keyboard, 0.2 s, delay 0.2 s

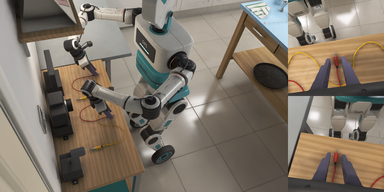R -206 1149 1121, 41 90 16, 36 0 -93, 32. L -88 1150 813, 34 93 12, 34 0 -94, 32. Base. Camera 2061, 6 77 64, 100 -8 0

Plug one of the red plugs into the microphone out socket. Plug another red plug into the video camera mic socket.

R> f3 L> f3
